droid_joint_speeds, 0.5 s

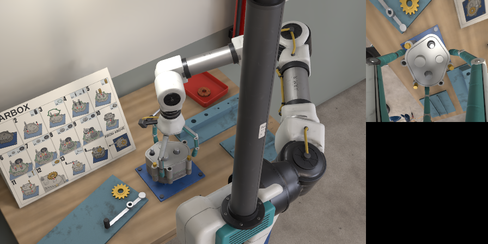R joints 107 42 -112 111 -85 75 -60, 445 -111 92, 0 0 -100, 60 -80 0, 133, tips 0 -73 199, 63 37 199, -62 36 200. Torso joints 328. Base. Camera -408 406 1342, 56 -37 -74, -54 -84 1

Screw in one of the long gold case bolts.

[0.12, 0.02, 0.08, 0.01, 0.14, 0.13, -0.04, 0.24, 0.000, 0.000, 0.000, 0.000, 0.000, 0.000, 0.000, 0.000, 0.000, 0.000, 0.000, 0.000, 0.000]
